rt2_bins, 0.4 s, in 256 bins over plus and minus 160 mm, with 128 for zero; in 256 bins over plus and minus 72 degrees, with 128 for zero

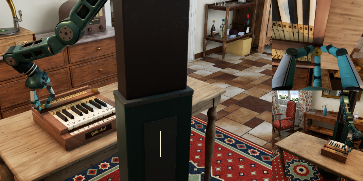R 312 334 114, 2 1 -100, 7 100 1, 21, tips 0 -20 151, 16 9 151, -16 9 151. Base. Camera -926 365 680, 86 -33 -40, -37 -93 -3

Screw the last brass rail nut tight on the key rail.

0 128 128 128 128 129 45 244 128 128 128 128 128 128 128 128 128 128 128 128
